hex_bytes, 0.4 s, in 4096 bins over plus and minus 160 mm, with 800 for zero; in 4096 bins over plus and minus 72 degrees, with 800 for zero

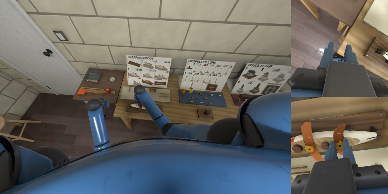R -41 769 356, 0 100 0, -100 0 4, 18. L -314 706 318, -10 91 41, 97 0 25, 28. Camera 863, 0 87 49, 100 0 0

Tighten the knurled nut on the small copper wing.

800801800803800AC1FFF800800800800800800B39
